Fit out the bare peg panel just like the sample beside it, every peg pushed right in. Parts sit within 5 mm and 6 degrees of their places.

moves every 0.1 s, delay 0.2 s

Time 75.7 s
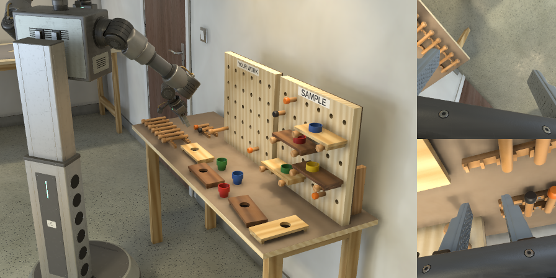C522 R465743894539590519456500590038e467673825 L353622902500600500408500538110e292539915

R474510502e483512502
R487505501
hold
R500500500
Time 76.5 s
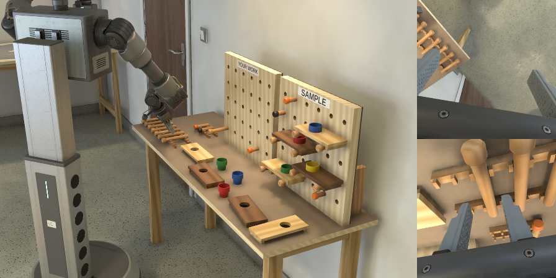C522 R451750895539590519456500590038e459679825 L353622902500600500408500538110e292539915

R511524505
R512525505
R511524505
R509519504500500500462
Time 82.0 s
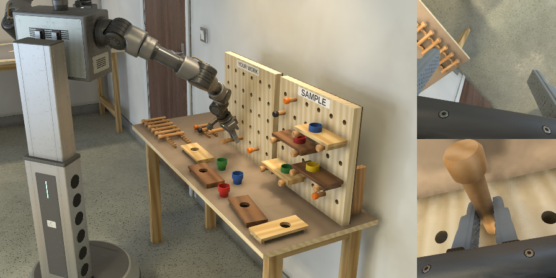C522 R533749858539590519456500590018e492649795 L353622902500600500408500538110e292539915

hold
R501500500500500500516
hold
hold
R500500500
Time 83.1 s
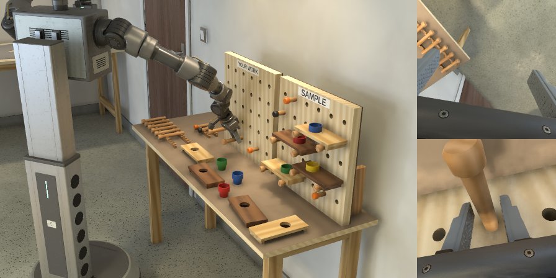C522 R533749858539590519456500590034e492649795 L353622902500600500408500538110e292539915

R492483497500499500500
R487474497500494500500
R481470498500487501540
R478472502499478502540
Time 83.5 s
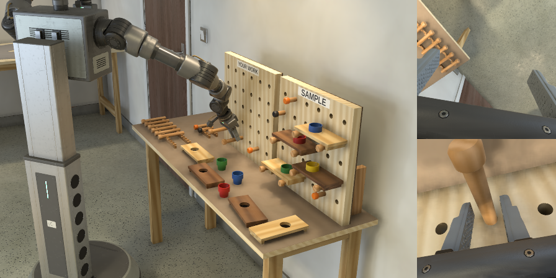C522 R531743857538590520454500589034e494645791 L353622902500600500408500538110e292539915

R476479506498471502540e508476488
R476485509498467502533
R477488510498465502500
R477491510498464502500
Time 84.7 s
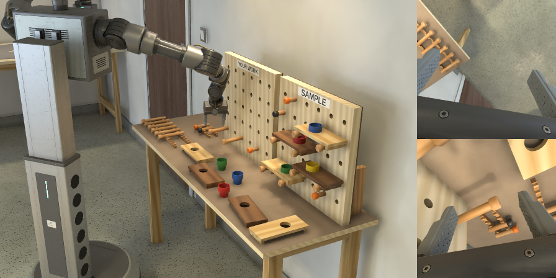C522 R502730866490594533404500472076e498634791 L353622902500600500408500538110e292539915

R478506506498464499500
R479508506498463498500
R481511505498463498500
R482513505498463498500e495504535
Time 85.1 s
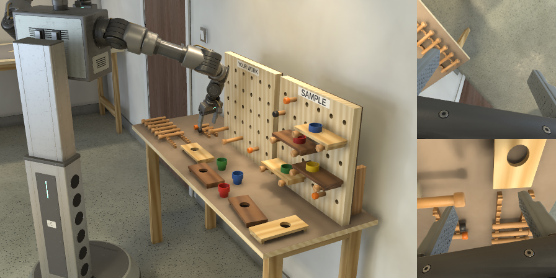C522 R494732869478595522429500429076e497636801 L353622902500600500408500538110e292539915

R483514504498464497500
R484515504499463497500
R484517503499463497500
R485517504500464497500
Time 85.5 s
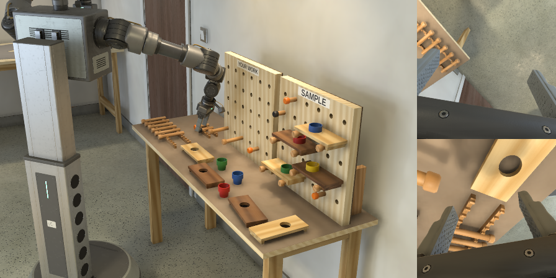C522 R487737870473596507473500404076e495638814 L353622902500600500408500538110e292539915

R486517504500464497500
R487515504500467498500
R489513503500471498500
R492510502501479498500
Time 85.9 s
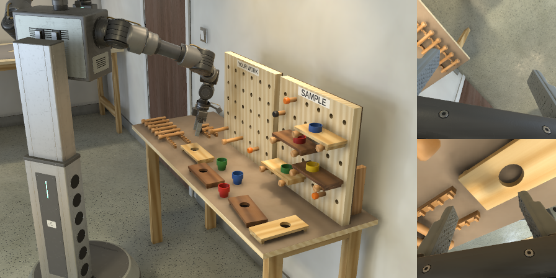C522 R481744872476597495522500402076e490641827 L353622902500600500408500538110e292539915

R494506502501486499500
R497503501500493499500
R499501500500497500500
hold
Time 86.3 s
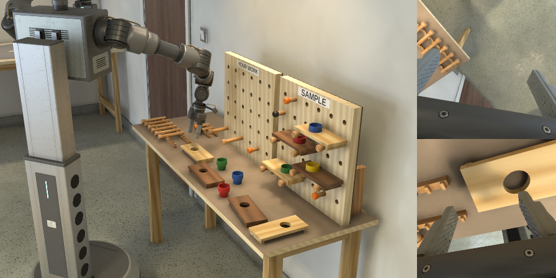C522 R479747873479597490543500410076e488642831 L353622902500600500408500538110e292539915

hold
hold
R499506499
R497514498
R495522498
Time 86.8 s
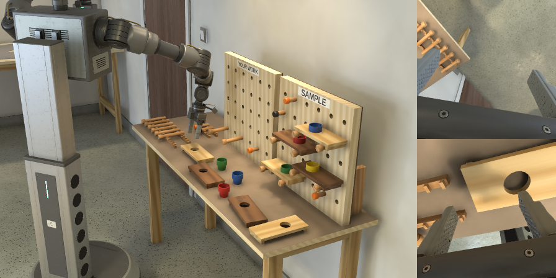C522 R479747873479597490544500410076e488643831 L353622902500600500408500538110e292539915

R494526498
R493527498
R495524498
R496520498
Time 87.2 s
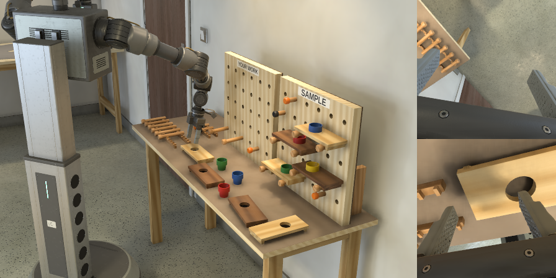C522 R477756872479597490543500410076e484649834 L353622902500600500408500538110e292539915

R497516498500500499460
R497510498500500499460
R499504500500500500460
R500501500500500500460
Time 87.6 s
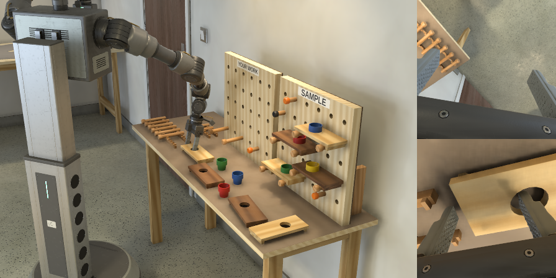C522 R475764871480597490543500410076e480653835 L353622902500600500408500538110e292539915

R500500500500500500460
R500500500500500500490
R500500500500500500490
R500500500500500500490
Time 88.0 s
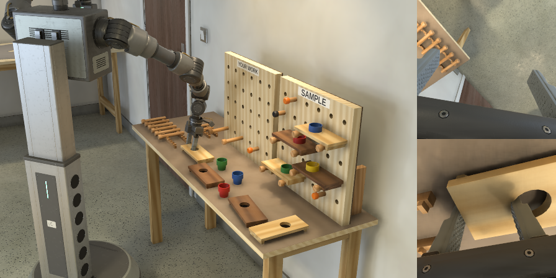C522 R475764871479597490544500410054e480653835 L353622902500600500408500538110e292539915

R500498500
R500490500500501500500
R501480500500503499500
R503471499500509500500
R506467497500517500500
R509470495500526501500
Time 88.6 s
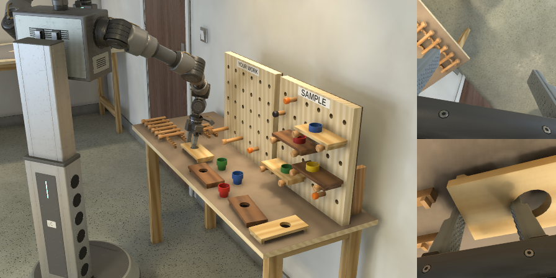C522 R475760871480598491541500409053e484649832 L353622902500600500408500538110e292539915

R512475494500533501500
R513479494500536501500e516487469
R515481495500537500500
R515481495499538500500
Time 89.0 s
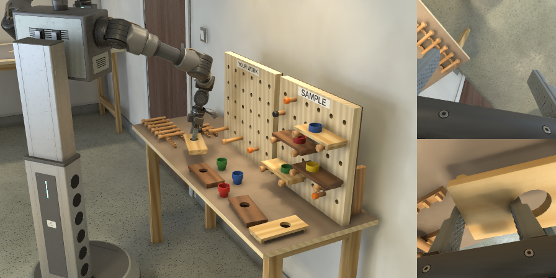C522 R479748869477597499504500400053e491644819 L353622902500600500408500538110e292539915

R515482494499538501500
R515482494500538501500
R516483493501538501500
R517484493501537500500
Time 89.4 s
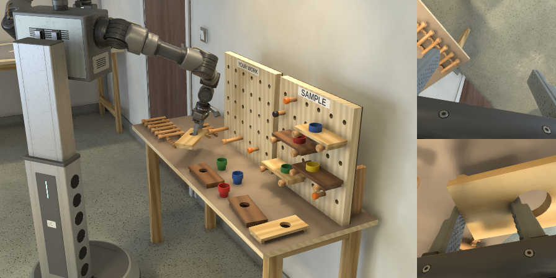C522 R485741867479597510454500411053e495640807 L353622902500600500408500538110e292539915

R519485492500538500500
R519486492500538501500
R520486492500538501500
R520488492500538500500
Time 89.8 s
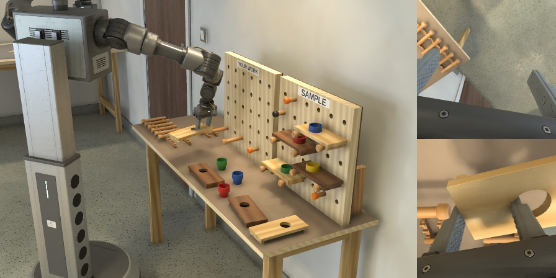C522 R492735864488597520415500447053e497636796 L353622902500600500408500538110e292539915

R520490491500538500500
R521493489500537500500
R521495489501537501500
R521499489501538500500
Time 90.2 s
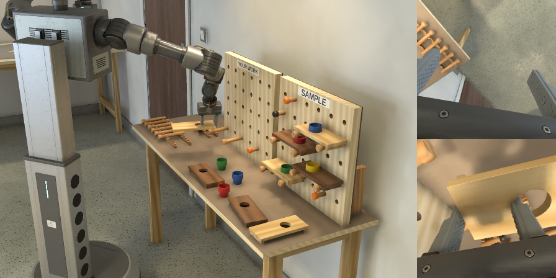C522 R500731861499597524400500496053e498634789 L353622902500600500408500538110e292539915

R521502489500538500500e500499497
R521505490500538500500e500500501
R521508490500537500500
R523510490500536500500
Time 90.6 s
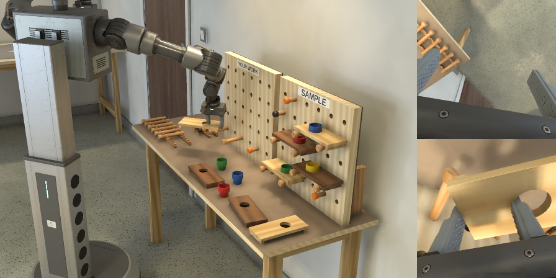C522 R509731856512597522411500546053e498633787 L353622902500600500408500538110e292539915

R525512492500534500500
R529512497501528500500
R530514503501521500500
R528511507500511499500
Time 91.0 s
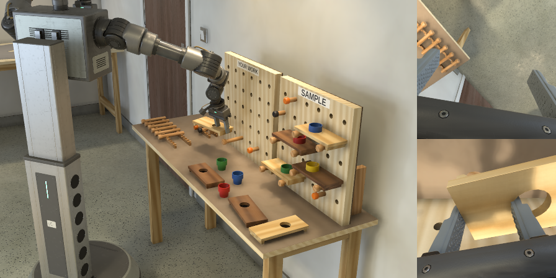C522 R519735853521597514444500583053e497637791 L353622902500600500408500538110e292539915

R521508509500505499500
R512503506
R504501502
hold
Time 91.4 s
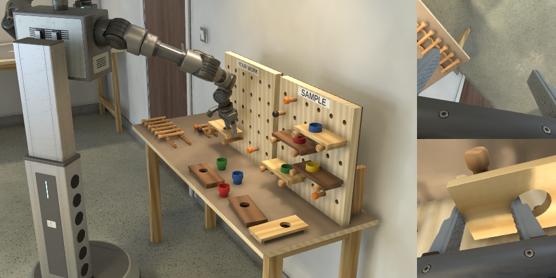C522 R529739855523597510457500590053e496641797 L353622902500600500408500538110e292539915

hold
hold
R501500501
R502502502
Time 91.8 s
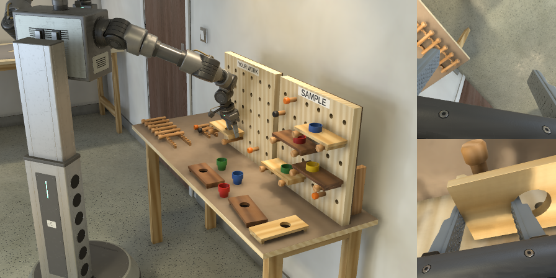C522 R529740855523597511457500590053e496641797 L353622902500600500408500538110e292539915

R502503502
R501505501
R500505500
R499506500
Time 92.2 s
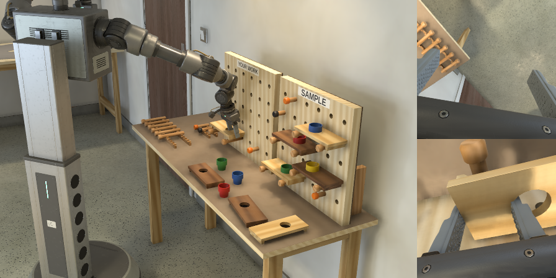C522 R530741856523597511457500590053e495642798 L353622902500600500408500538110e292539915

R499506500
R500506500
R500505500501500500500
R500505500
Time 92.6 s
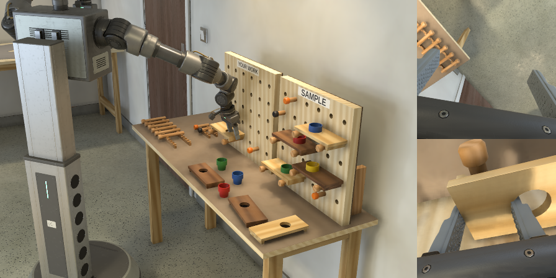C522 R530743856523597511457500590053e494644799 L353622902500600500408500538110e292539915

R499504500
hold
R500499500
hold
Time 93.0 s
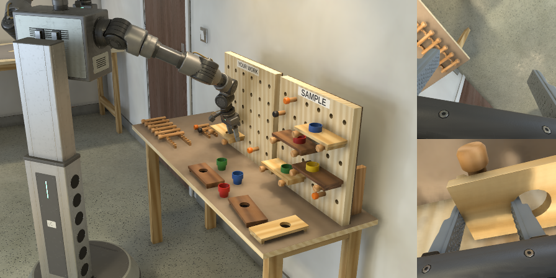C522 R530745856523597511457500590054e494645800 L353622902500600500408500538110e292539915

hold
hold
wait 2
R500500500500500500516
hold
